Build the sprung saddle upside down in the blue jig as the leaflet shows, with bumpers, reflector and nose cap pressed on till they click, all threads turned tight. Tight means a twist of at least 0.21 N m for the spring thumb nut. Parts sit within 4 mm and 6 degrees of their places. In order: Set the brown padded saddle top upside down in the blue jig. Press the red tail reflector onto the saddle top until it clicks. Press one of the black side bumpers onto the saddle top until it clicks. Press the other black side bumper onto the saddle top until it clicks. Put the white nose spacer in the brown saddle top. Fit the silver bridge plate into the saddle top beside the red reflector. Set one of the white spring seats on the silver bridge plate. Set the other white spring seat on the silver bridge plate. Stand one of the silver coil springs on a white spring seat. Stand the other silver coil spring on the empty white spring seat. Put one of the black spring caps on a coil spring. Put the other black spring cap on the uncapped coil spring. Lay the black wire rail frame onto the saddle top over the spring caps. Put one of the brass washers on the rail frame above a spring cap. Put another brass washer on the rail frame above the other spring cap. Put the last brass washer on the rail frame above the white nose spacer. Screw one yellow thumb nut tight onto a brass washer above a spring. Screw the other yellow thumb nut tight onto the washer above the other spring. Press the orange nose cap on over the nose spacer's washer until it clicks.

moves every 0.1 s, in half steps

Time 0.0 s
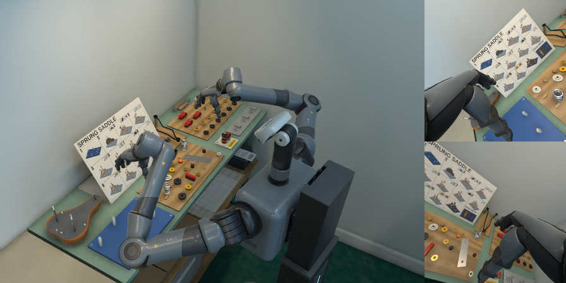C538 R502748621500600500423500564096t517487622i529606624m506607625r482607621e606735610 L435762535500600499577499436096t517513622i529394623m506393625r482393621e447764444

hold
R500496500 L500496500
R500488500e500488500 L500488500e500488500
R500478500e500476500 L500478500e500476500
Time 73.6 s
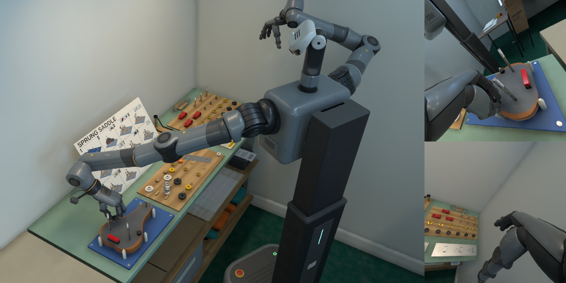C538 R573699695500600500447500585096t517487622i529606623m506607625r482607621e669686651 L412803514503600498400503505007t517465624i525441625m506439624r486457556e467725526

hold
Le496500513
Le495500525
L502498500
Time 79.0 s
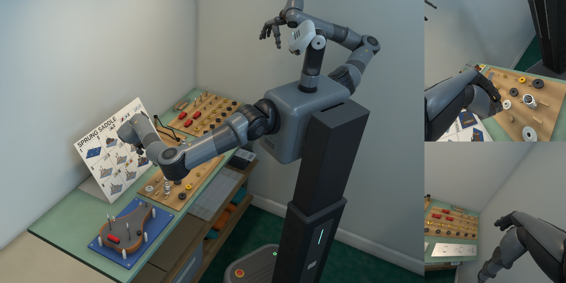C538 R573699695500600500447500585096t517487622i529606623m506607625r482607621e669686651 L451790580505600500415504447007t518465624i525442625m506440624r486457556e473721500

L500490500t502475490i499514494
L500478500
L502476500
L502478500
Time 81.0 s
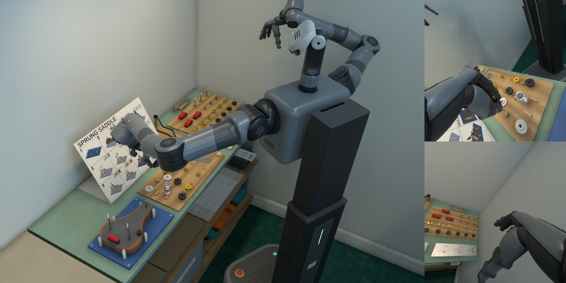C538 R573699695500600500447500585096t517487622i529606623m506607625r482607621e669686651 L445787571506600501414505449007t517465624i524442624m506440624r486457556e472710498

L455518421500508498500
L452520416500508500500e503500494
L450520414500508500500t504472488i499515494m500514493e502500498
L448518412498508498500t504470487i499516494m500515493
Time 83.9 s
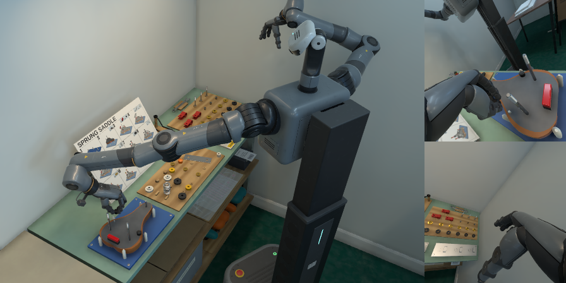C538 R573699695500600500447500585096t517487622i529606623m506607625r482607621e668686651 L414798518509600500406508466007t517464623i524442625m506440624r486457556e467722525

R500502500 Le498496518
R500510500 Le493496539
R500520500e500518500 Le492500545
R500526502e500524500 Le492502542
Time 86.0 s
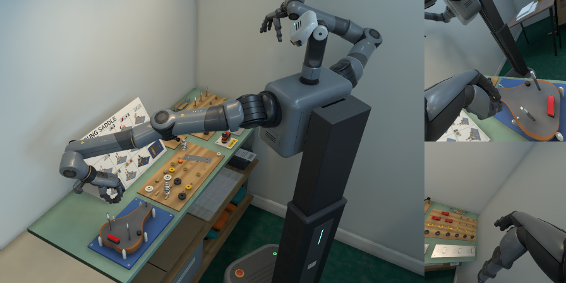C538 R573691695500600500447500585096t517487622i529606623m506607625r482607621e669677651 L414783518508600500406508466007t517464623i524442625m506440624r486457556e464708536

hold
hold
hold
L483490494501504506500
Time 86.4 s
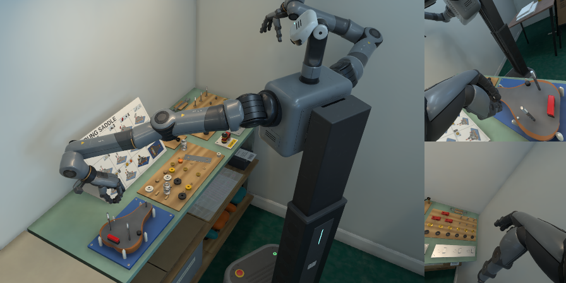C538 R573691695500600500447500585096t517487622i529606623m506607625r482607621e669677651 L414783518509600500406508466007t517464623i524442625m506440624r486457556e464708536

L468482488502510512500
L466480487500510514500
L468480488500510512500
L473480492499510510500
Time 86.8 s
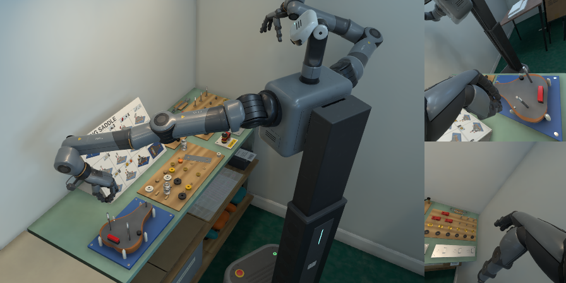C538 R573691695500600500447500585096t517487622i529606623m506607625r482607621e669677651 L407779515500600500404500473007t517464623i524442625m506440624r486457556e464707529

L479484497501508508500
L485490508501508506500e502504471
L490494517501508504500e502504469
L493494521503508504500e498500498
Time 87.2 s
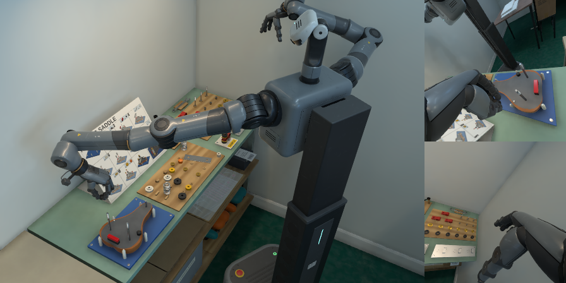C538 R573691695500600500447500585096t517487622i529606623m506607625r482607621e669677651 L403777517495600500402495479007t517464623i524442625m506440624r486457556e465707523

Re498504502 L493494523502510502500e495496523
L493496525502510502500e495496509
L493494521501508504500e498498484
L495492507501508504500e501498476
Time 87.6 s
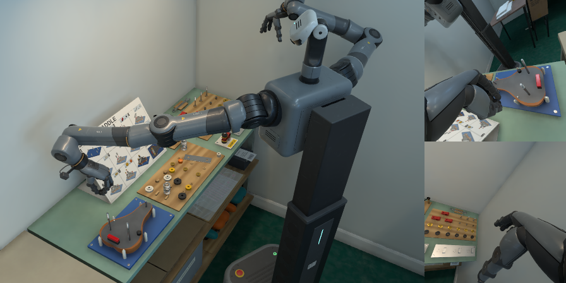C538 R573691695500600500447500585096t517487622i529606623m506607625r482607621e669677651 L402775522494600502401494486007t517464623i524442625m506440624r486457556e465707524

L497492490501508504500e500500474
L500494484500506502500e504500471
L504494485498506500500
L511498488498508498500
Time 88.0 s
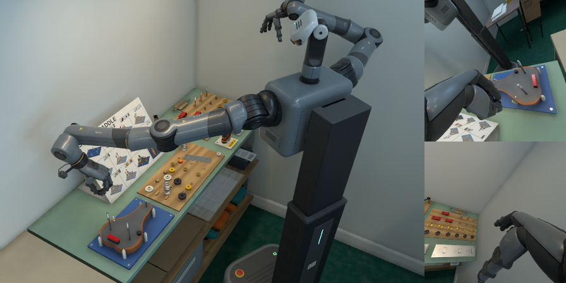C538 R573691695500600500447500585096t517487622i529606623m506607625r482607621e669677651 L402774519492600502401492491007t517464623i524442625m506440624r486457556e465706518

L516500488497508496500
L522504487497506494500
L528506484497506492500
L534508483499506490500e509492464
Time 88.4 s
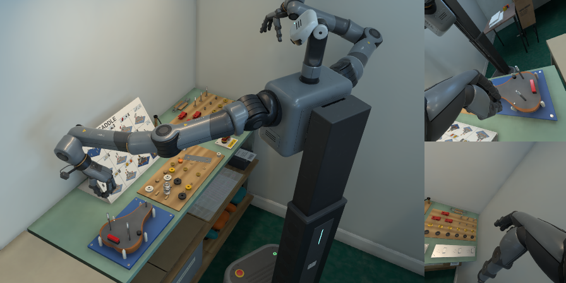C538 R573691695500600500447500585096t517487622i529606623m506607625r482607621e669677651 L406775516496600500400496497007t517464623i524442625m506440624r486457556e468706510

L536510485499506490500
L523506491
L508502499499500496500
hold
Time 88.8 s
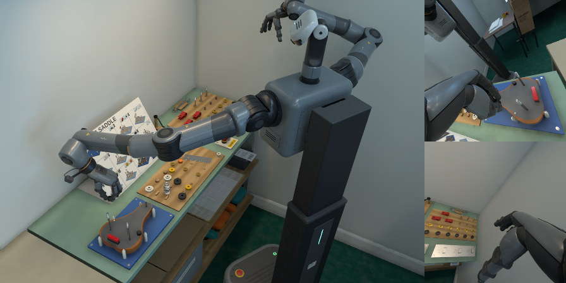C538 R574691695500600500447500585096t517487622i529606623m506607625r482607621e669677651 L412776514501600499400501499007t517464623i524442625m506440624r486457556e469705506

hold
hold
Le500490500
Le496480503
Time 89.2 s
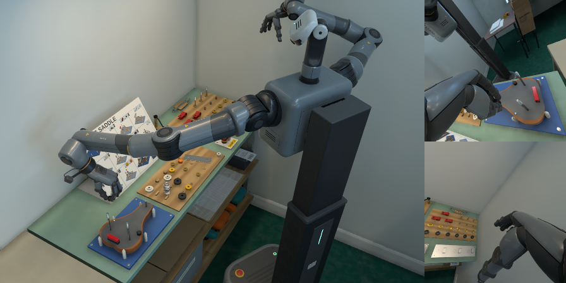C538 R573691695500600500447500585096t517487622i529606623m506607625r482607621e669677651 L411777515502600499400502499007t517464623i524442625m506440624r486457556e469705506

L500498500
Le497480505
hold
hold
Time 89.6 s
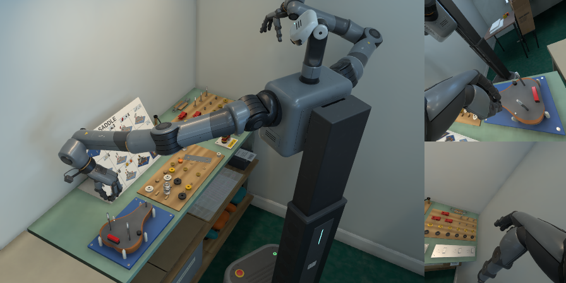C538 R573691695500600500447500585096t517487622i529606623m506607625r482607621e669677651 L411776515501600499400501499007t517464623i524442625m506440624r486457556e468701507

hold
hold
R500506500 L500504498
R500518500e500518500 L500518500e498512500
R500534500e498536500 L500534500e500528498
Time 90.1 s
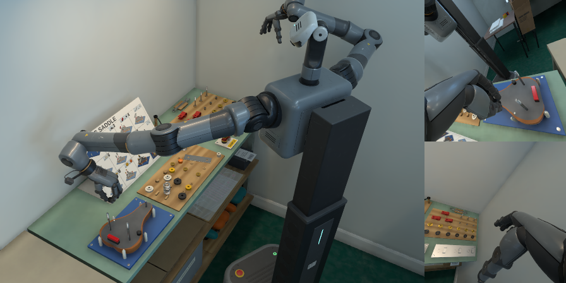C538 R573694695500600500447500585096t517487622i529606623m506607625r482607621e669679651 L412779514501600499400501499007t517464623i524442625m506440624r486457556e467702507

R500546500e500548500 L500544500t506467484m500518490e500544498
R500554500e502548500 L500554500e500550502
R500554500e502548500 L500554500e500552502
R502550500e502546500 L500550500e500550502
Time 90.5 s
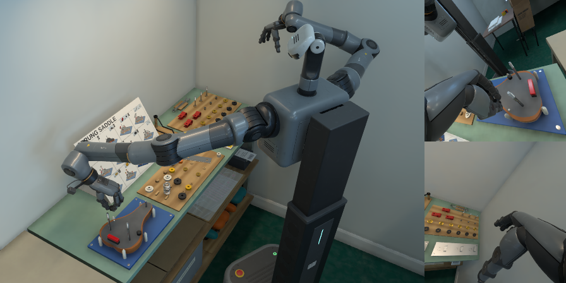C538 R573705695500600500447500585096t517487622i529606623m506607625r482607621e669689651 L412791514502600499400502499007t517465624i524442625m506440624r486457556e467713508

R500544500e500544500 L500544500e500542500
R500542500e500544500 L500542500e500542498
R500540500e498544500 L500538500e501540496
R502532500e496542503 L500532500e501536494
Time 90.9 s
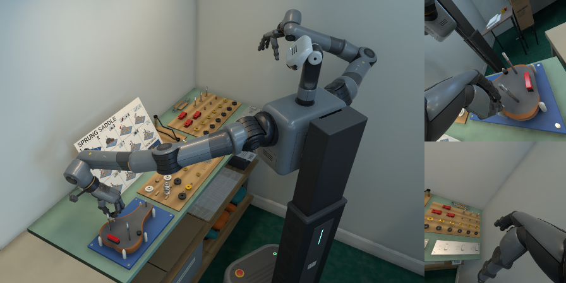C538 R573715695500600500447500585096t517487622i529606623m506607625r482607621e669699651 L412800514502600499400502499007t517465624i524442625m506440624r486457556e467723508

R500516500e496526503 L500518500e503522495
R500504500
hold
hold
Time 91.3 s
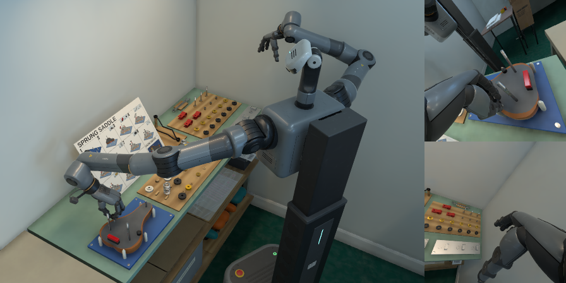C538 R573716695500600500447500585096t517487622i529606623m506607625r482607621e668702651 L412801514502600499400502499007t517465624i524442625m506440624r486457556e467725507

hold
hold
L500508502498500500500
L502514502
L502516502498500498500t504467484m500517491
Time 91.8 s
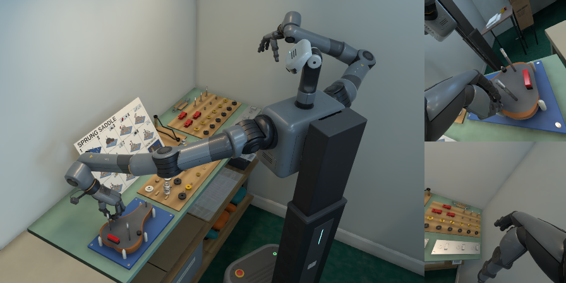C538 R573716695500600500447500585096t517487622i529606623m506607625r482607621e669702651 L412803515502600498400502499007t518465624i524442625m506440624r486457556e467726508

L502516500
L500514500498500498500
L500510500
L500506500
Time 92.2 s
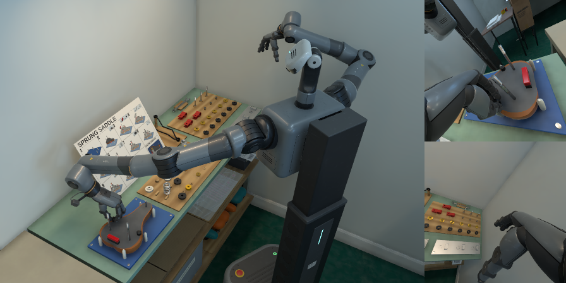C538 R573716695500600500447500585096t517487622i529606623m506607625r482607621e669702651 L412806515503600496400503499007t517464624i524442625m506440624r486457556e467729510

hold
hold
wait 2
L500506500502500500500
L500512500502500498500
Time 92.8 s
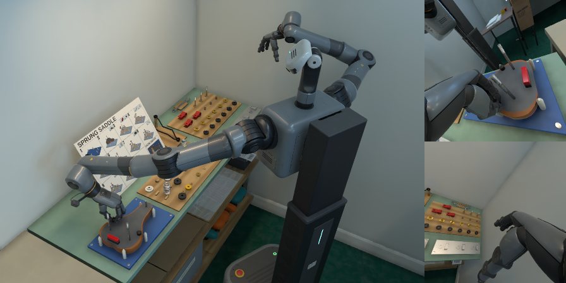C538 R573716695500600500447500585096t517487622i529606623m506607625r482607621e669702651 L412807515503600497400503499007t517465624i524442625m506440624r486457556e467730511

L502516500
L502520500
L500524500
L500528502
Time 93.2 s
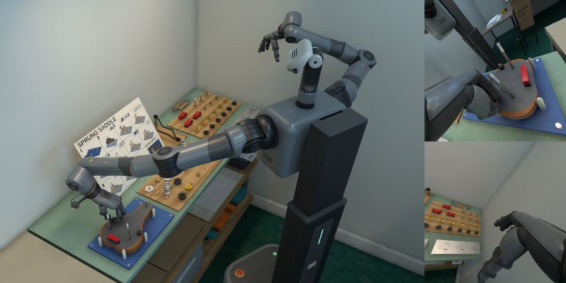C538 R574716695499600500447500585096t517487622i529606623m506607625r482607621e669702651 L412807514503600497400503499007t517465624i524443625m506440624r486457556e467732514

L500530502t505465482i499517492m500516492
L500528502
L500518500
L500508502
